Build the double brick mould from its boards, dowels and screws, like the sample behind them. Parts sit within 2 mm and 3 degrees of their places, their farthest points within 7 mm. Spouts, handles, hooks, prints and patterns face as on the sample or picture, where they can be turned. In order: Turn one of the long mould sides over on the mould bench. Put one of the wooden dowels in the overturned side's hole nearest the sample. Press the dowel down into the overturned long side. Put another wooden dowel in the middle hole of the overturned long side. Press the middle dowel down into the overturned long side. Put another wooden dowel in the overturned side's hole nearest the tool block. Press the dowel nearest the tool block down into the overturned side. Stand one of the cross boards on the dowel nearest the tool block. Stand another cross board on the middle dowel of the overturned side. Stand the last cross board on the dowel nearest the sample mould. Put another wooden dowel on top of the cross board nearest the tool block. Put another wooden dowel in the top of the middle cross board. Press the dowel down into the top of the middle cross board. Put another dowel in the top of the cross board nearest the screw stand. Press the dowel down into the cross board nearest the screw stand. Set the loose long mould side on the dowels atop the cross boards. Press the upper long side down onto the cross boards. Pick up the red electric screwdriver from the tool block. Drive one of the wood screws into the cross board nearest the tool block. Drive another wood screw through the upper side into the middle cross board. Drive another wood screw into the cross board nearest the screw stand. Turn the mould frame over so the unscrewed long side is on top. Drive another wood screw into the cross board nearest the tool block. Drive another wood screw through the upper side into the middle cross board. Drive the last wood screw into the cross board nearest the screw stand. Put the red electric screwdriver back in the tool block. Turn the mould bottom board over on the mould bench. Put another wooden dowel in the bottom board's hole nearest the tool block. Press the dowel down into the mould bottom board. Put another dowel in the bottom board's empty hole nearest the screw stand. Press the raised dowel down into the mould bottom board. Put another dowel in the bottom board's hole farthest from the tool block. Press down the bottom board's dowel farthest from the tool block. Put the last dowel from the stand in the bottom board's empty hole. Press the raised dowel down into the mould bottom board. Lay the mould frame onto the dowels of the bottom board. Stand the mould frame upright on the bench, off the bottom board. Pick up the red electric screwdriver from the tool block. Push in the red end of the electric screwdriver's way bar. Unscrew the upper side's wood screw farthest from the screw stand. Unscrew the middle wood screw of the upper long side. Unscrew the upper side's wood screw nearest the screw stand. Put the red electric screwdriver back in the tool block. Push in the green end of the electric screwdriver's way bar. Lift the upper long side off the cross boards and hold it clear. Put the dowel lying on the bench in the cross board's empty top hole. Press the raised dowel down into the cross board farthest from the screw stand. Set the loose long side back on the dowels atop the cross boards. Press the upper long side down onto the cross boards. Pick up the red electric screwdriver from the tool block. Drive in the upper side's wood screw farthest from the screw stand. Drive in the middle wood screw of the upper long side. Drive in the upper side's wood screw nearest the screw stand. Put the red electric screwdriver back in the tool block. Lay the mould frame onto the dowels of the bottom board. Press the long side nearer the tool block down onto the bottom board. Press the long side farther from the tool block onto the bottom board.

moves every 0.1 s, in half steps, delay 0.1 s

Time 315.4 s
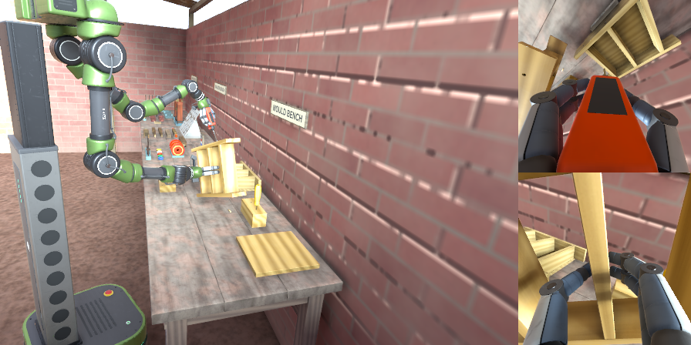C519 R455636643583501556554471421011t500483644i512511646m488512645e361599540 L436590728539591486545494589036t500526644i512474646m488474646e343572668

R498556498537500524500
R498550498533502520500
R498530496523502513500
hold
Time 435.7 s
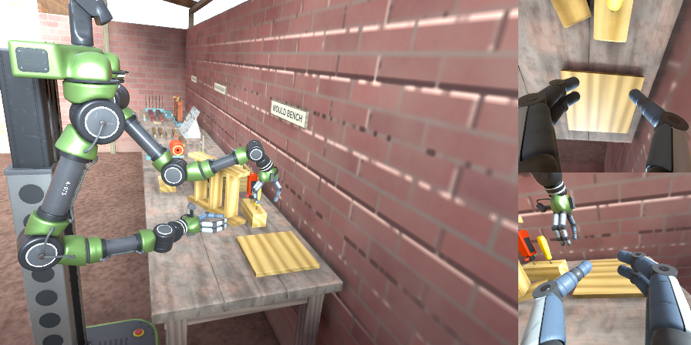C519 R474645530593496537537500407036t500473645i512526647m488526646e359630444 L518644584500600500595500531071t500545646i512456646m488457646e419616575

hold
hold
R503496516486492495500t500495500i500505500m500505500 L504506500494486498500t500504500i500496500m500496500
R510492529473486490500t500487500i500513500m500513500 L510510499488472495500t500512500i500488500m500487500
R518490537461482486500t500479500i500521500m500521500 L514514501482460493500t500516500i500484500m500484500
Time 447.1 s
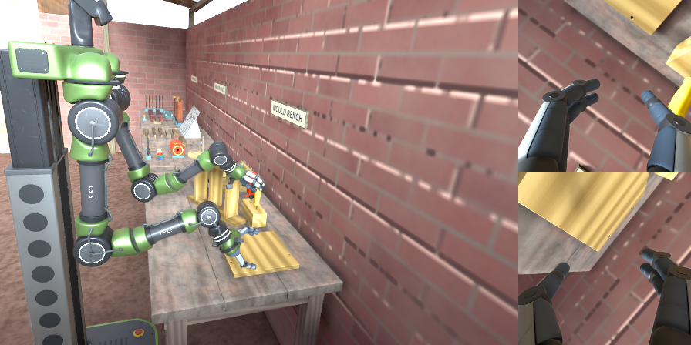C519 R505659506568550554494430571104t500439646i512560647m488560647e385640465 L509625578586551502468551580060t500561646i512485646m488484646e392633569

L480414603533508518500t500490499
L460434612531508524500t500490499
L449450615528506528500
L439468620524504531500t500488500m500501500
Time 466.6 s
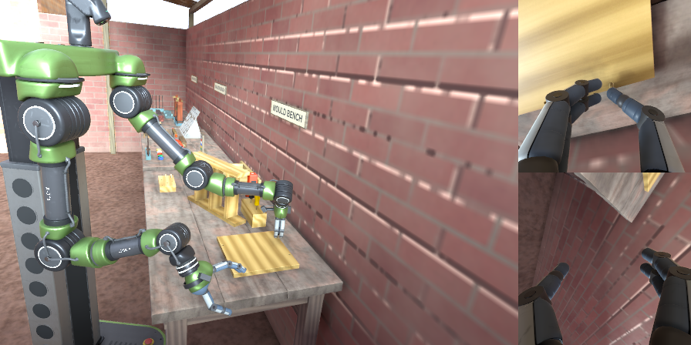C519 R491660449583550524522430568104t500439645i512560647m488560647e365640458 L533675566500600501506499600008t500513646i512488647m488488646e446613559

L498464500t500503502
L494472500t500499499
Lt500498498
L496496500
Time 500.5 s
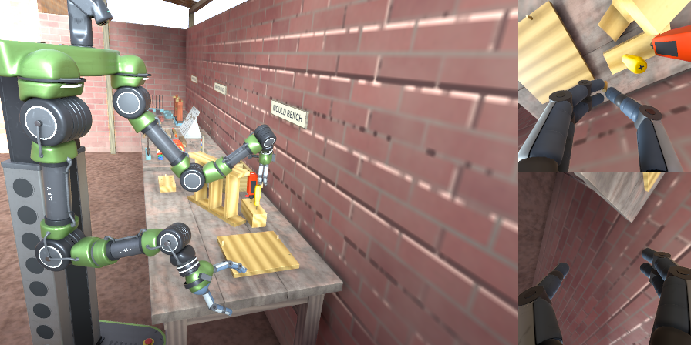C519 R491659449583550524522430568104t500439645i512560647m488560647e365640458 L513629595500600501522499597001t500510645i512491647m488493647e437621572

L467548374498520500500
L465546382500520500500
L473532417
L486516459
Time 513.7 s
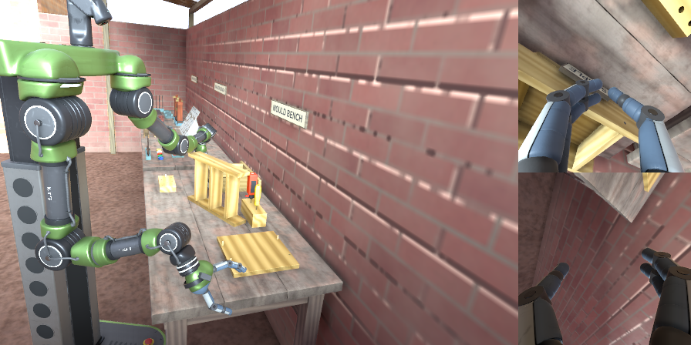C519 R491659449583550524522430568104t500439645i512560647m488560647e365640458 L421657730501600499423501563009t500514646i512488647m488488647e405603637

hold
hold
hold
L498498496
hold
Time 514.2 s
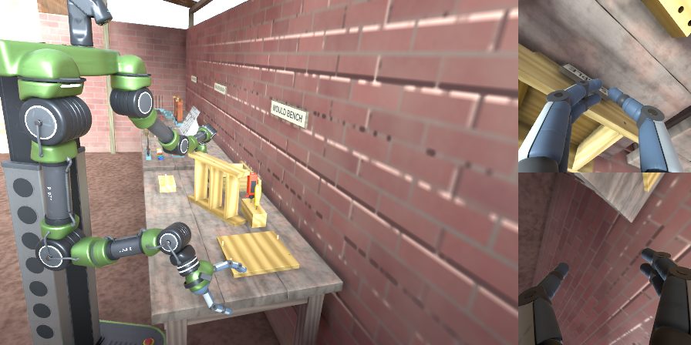C519 R491659449583550524522430568104t500439645i512560647m488560647e365640458 L421657730500600500423501563009t500514646i512488647m488488647e406603637

hold
L498496496
hold
hold
hold
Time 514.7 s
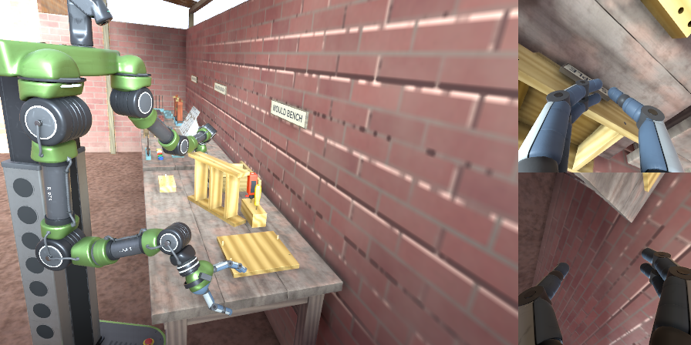C519 R491659449583550524522430568104t500439645i512560647m488560647e365640458 L421657729500600500423501563009t500514646i512488647m488488647e406603637

L452504503502494500500
L404510508500486500500
L368516510500482500500
L360516508500482500500
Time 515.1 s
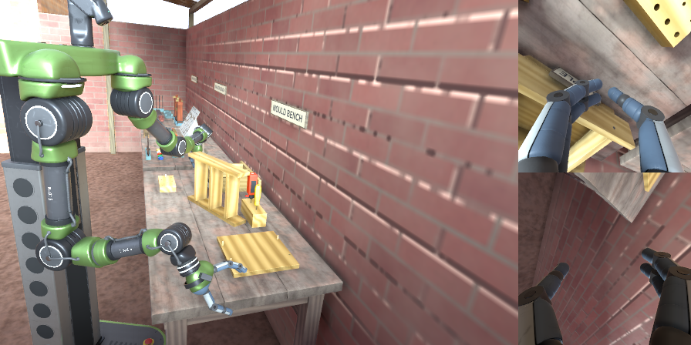C519 R492659449583550524522430568104t500439645i512560647m488560647e365640458 L412658730500600500420500559009t500514646i512488647m488488647e402605637

L360518502500482500500
L362516498500484500500
L363516494500484500500
L371520491500484500500
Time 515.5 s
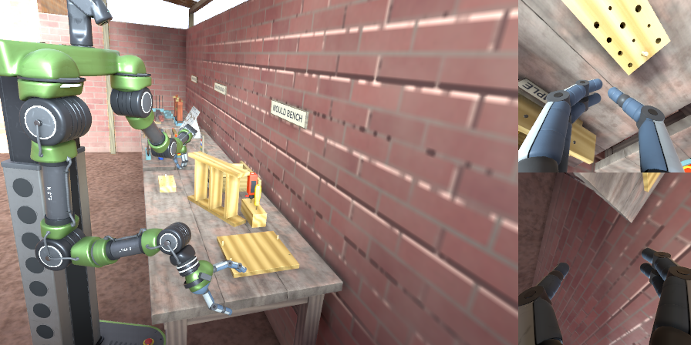C519 R491659449583550524522430568104t500439645i512560647m488560647e365640458 L388662731501600500414501551009t500514646i512488647m488488647e392608637

L399534492500488500500
L433548492500492500500
L468542494
hold
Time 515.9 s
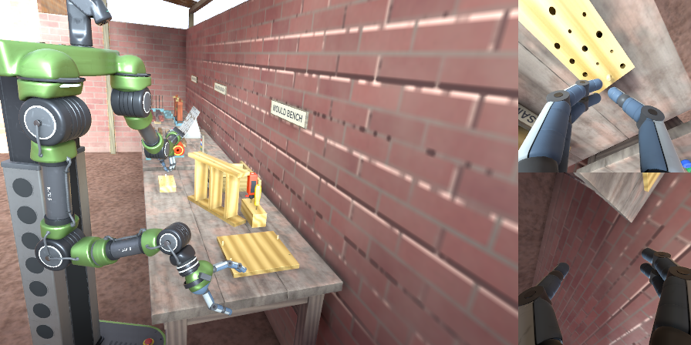C519 R491659449583549524522430568104t500439645i512560647m488560647e365640458 L372668730501600499411501545009t500514646i512488647m488488647e384609636

L496504498
hold
hold
L498500498502500502500
L498504498
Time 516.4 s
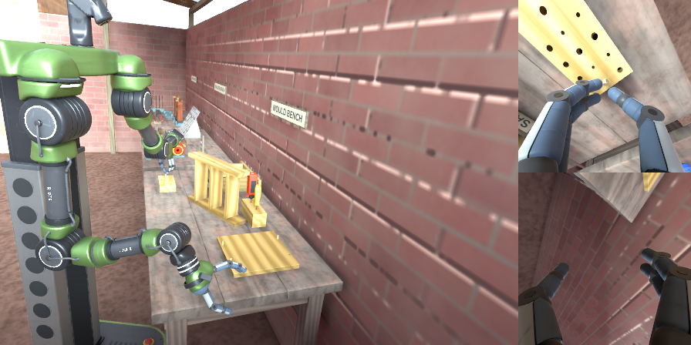C519 R491659449583550524522430568104t500439645i512560647m488560647e365640458 L371670730501600499410501544009t500514646i512488647m488488647e383610636

L498510498
L498514498
L498514498
L498514498
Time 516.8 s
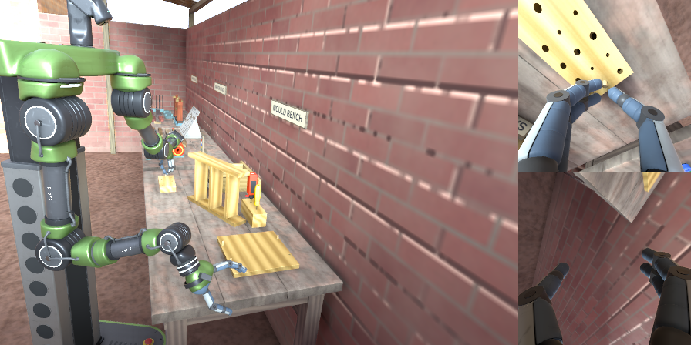C519 R491659449583550524522430568104t500439645i512560647m488560647e365640458 L371672730500600500410500545009t500514646i512488647m488488647e383610636

L498510498
L498508498
hold
hold
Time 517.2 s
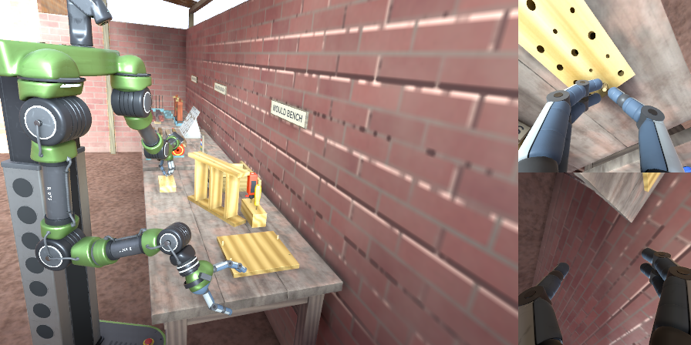C519 R491659449583550524522430568104t500439645i512560647m488560647e365640458 L371674730500600500410500544008t500513646i512488647m488488647e383610636

hold
hold
Li500499499
L500502498
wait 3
Lt500495500i500504501m500505500
hold
Lt500495500m500505500
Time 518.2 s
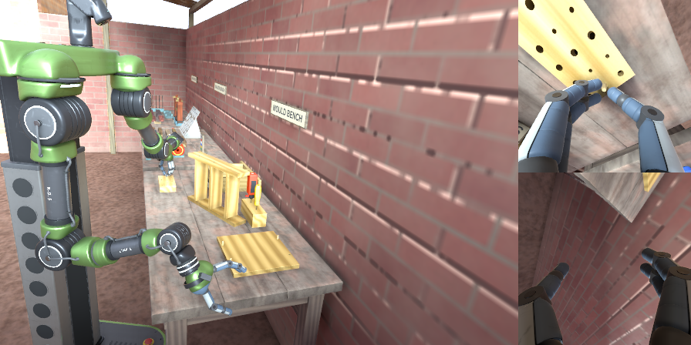C519 R491659449583550524522430568104t500439645i512560647m488560647e365640458 L370674730500600500410500544004t500511646i512489647m488491647e383610636

Lt500495500i500503500m500505500
Lt500499499i500502499m500500499
Lm500499500
hold
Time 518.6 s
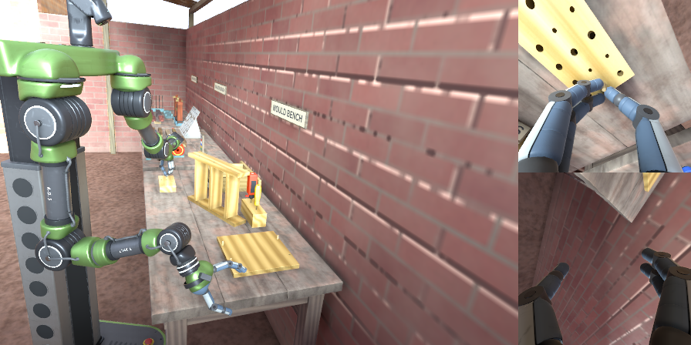C519 R491659449583550524522430568104t500439645i512560647m488560647e365640458 L371674730500600500410500544000t500509646i512490647m488494646e383610636

hold
hold
L498484498
L502466498
L516444499502502500500
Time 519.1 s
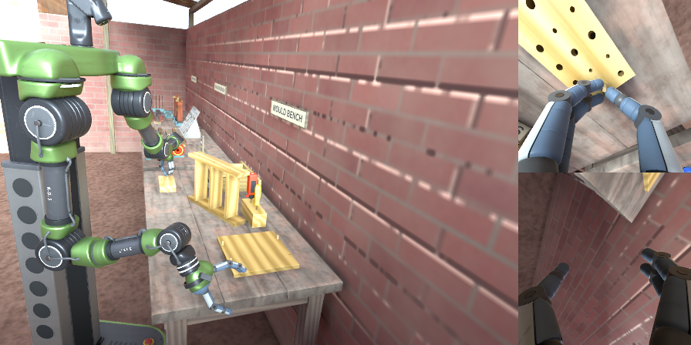C519 R491659449583550524522430568104t500439645i512560647m488560647e365640458 L371673730500600500410500544001t500509645i512490647m488492647e383610636

L538434498500508500500
L570434500500516500500
L598440498500522500500
L620446497500526500500
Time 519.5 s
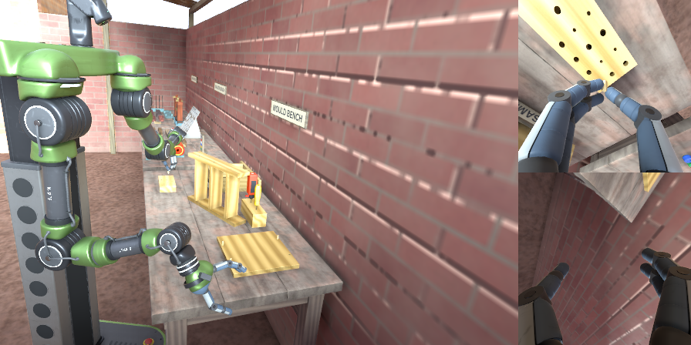C519 R491659449583549524522430568104t500439645i512560647m488560647e365640458 L379663730500600500413500550001t500509645i512490647m488492647e387611635

L628448493500528500500
L630450488500528498500
L627452483498528498500
L627454479498528498500
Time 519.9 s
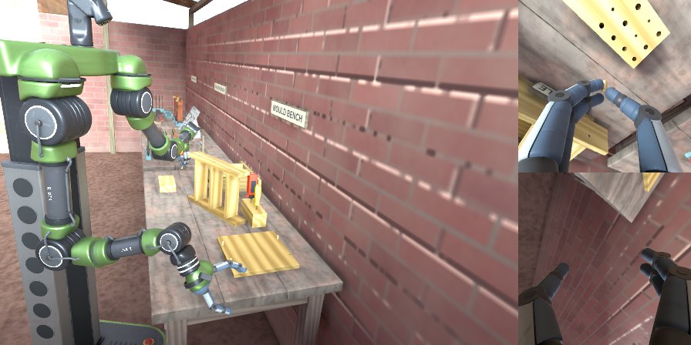C519 R491659449583550524522430568104t500439645i512560647m488560647e365640458 L398655729500600501421499562001t500509645i512490647m488492647e394610634

L627456475500528500500
L626460469500528500500
L626460465500528500500
L626462461498530498500
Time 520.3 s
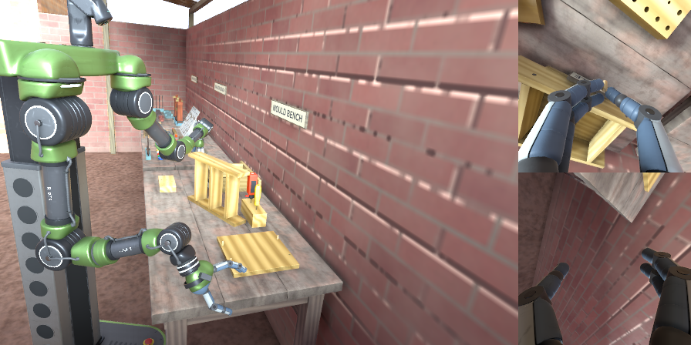C519 R491659449583550524522430568104t500439645i512560647m488560647e365640458 L421648725500600500433500574001t500509645i512490647m488492647e404609632

L626464457498530498500
L623468451500530498500
L623470447500528500500
L621472441500528500500
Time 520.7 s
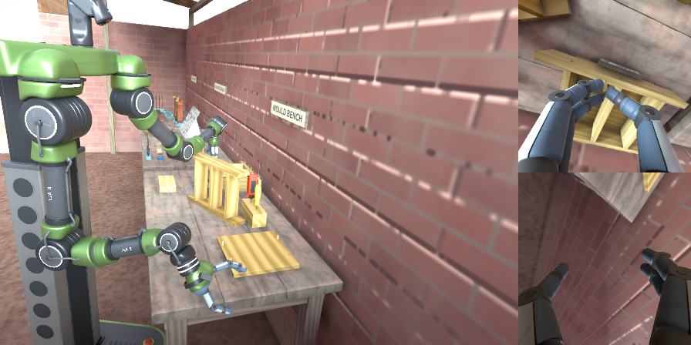C519 R491659449583550524522430568104t500439645i512560647m488560647e365640458 L446641717500600500449500586001t500509645i512490647m488492647e416608628

L619474437500530500500
L616478431500530498500
L614480427498530498500
L612480423498530498500
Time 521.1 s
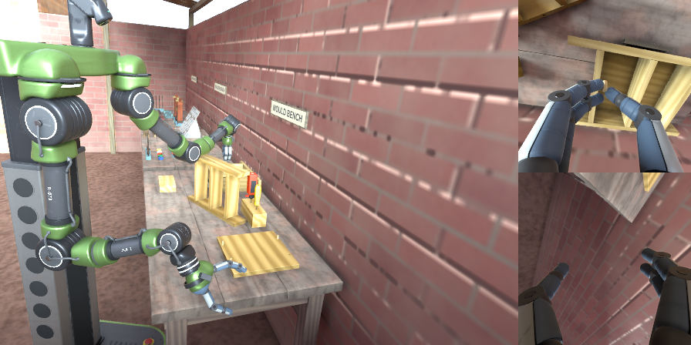C519 R491659449583550524522430568104t500439645i512560647m488560647e365640458 L464638708500600500463500593001t500509645i512490647m488492647e422607625

L609482419500530500500
L607486416500530500500
L605488412500530500500
L603492408500530498500
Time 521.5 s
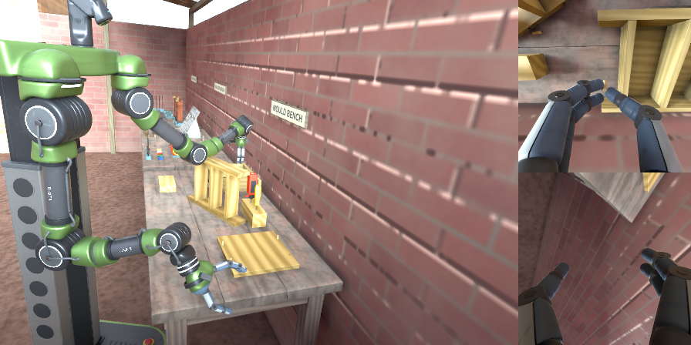C519 R491659449583550524522430568104t500439645i512560647m488560647e365640458 L484635694499600499480501598001t500509645i512490647m488492647e431606618

L599494404500530498500
L594496400500528498500
L590498397500528500500
L586502393500530500500
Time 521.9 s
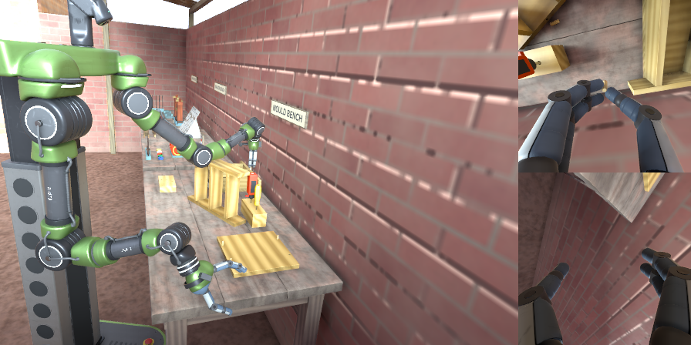C519 R491659449583550524522430568104t500439645i512560647m488560647e365640458 L502634678500600499498501600001t500509645i512490647m488492647e438606611

L582504389498530500500
L577508385498530500500
L575510383500530500500
L571512382500530498500
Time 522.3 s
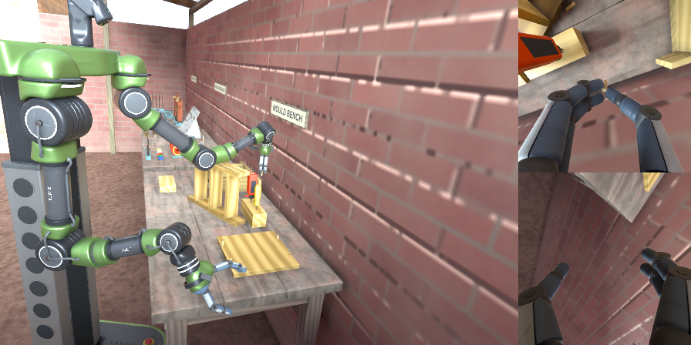C519 R491659449583550524522430568104t500439645i512560647m488560647e365640458 L519636657499600499518501598001t500509645i512490647m488492647e444607600

L565514380500530498500
L561516378500528498500
L557518376500528500500
L553522375500528500500
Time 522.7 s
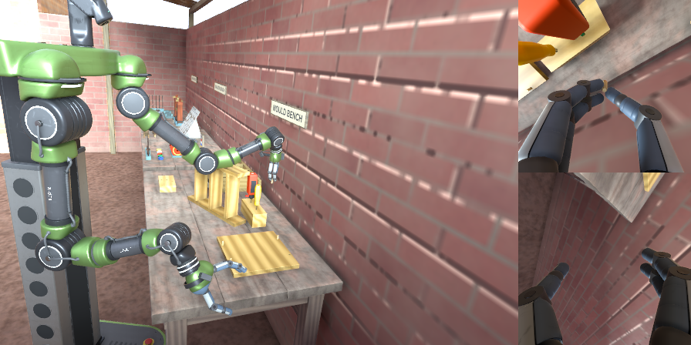C519 R491659449583550524522430568104t500439645i512560647m488560647e365640458 L530638638499600500534501594001t500509645i512490647m488492647e447608592

L547524371500530500500
L543528371500530500500
L538528370500530498500
L532530370498528498500
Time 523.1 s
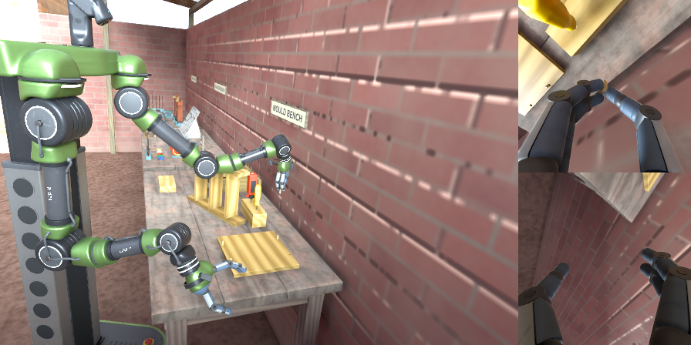C519 R491659449583550524522430568104t500439645i512560647m488560647e365640458 L539643616499600500550500587001t500509645i512490647m488492647e449609582

L528532370498528498500
L522536370500528500500
L518538369500528500500
L514540369500528500500
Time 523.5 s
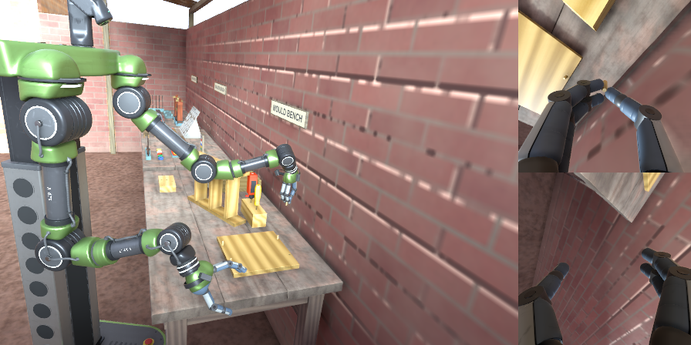C519 R491659449583550524522430568104t500439645i512560647m488560647e365640458 L544648594499600500564501577001t500509645i512490647m488492647e449610573

L511538375500526498500
L505528414500518498500
L501512456
hold
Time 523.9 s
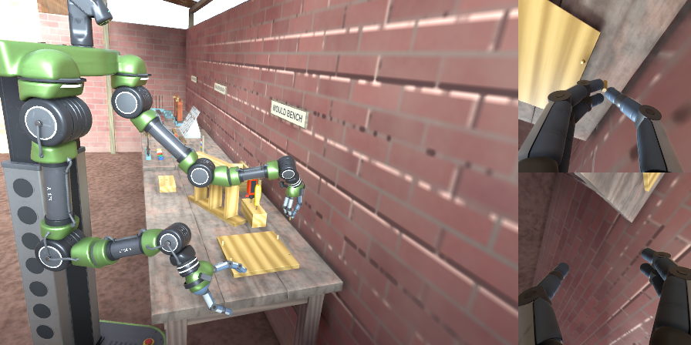C519 R491659449583550524522430568104t500439645i512560647m488560647e365640458 L547656572499600501575500566001t500509645i512490647m488492647e448611564

hold
hold
hold
hold
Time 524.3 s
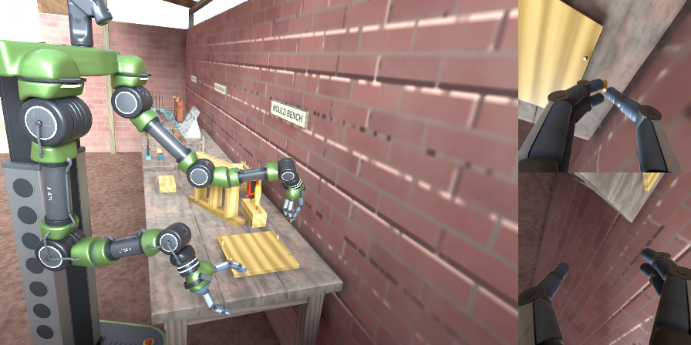C519 R491659449583550524522430568104t500439645i512560647m488560647e365640458 L547656571500600500576500565001t500509645i512490647m488492647e448611564

L496498502
hold
hold
hold
hold
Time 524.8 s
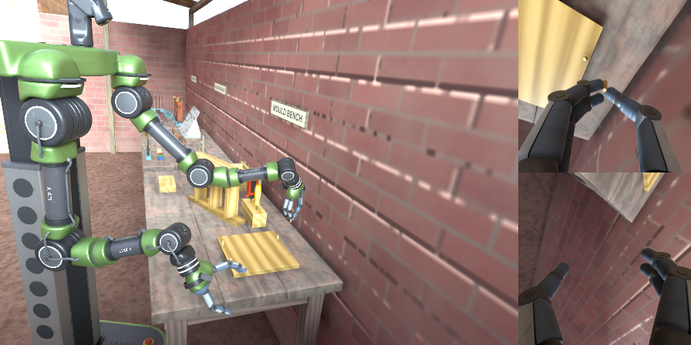C519 R491659449583550524522430568104t500439645i512560647m488560647e365640458 L547656571500600500576500565001t500509645i512490647m488492647e448611564

L499514456500510500500
L499530412500520500500
L495544378500526500500
L493548372500526500500
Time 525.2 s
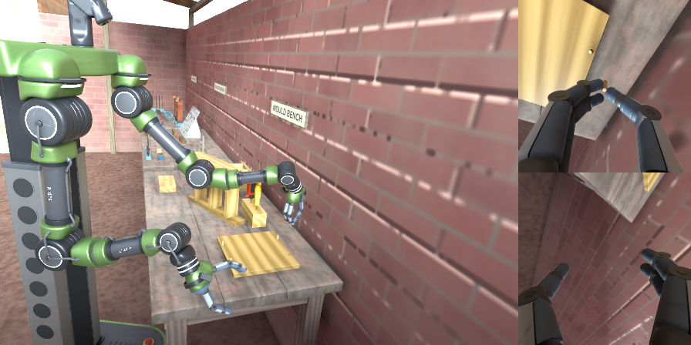C519 R491659449583550524522430568104t500439645i512560647m488560647e365640458 L547659563499600500580500560001t500509645i512490647m488492647e448612561

L489550378500526500500
L488550391500524498500
L487556423500518498500
L491558454
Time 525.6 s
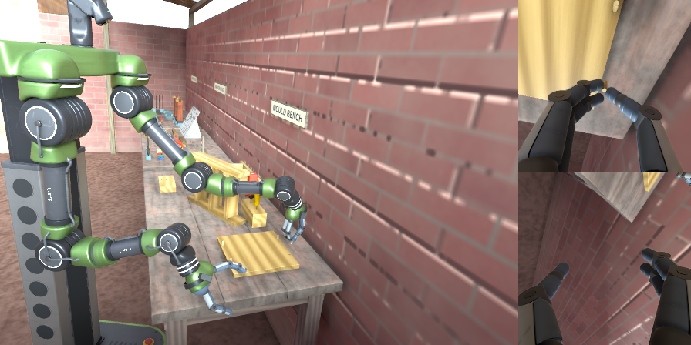C519 R491659449583550524522430568104t500439645i512560647m488560647e365640458 L545668542500600501588500547001t500509645i512490647m488492647e446612553

L495542480
L498520492498502500500
hold
hold
